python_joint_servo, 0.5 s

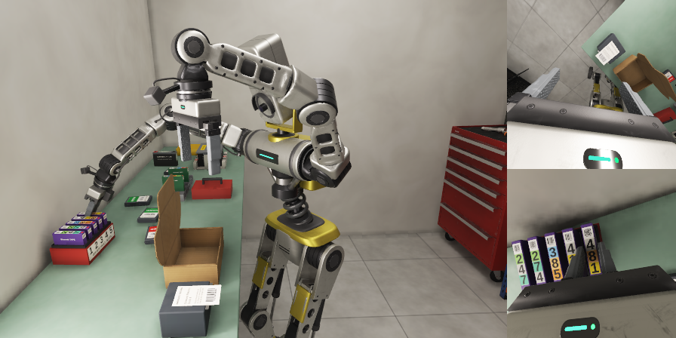R joints -60 142 24 73 -82 42 70, 602 -438 119, 39 -32 -86, -63 -78 0, 26. L joints 142 24 -131 49 -47 111 -165, 490 276 452, 0 0 -100, 0 -100 0, 110. Torso joints 441. Base. Camera 771 859 635, -55 -78 -30, -81 58 -3
right.servo_j([-1.051, 2.484, 0.427, 1.273, -1.424, 0.741, 1.224])
right.gripper.move(0.026)
left.servo_j([2.481, 0.426, -2.287, 0.853, -0.812, 1.932, -2.877])
left.gripper.move(0.110)
torso.move(0.441)
base.move(0.000, 0.000, 0.000)

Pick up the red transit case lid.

right.servo_j([-0.770, 2.267, 0.410, 1.453, -1.332, 0.959, 0.927])
right.gripper.move(0.051)
left.servo_j([2.481, 0.425, -2.287, 0.851, -0.812, 1.933, -2.878])
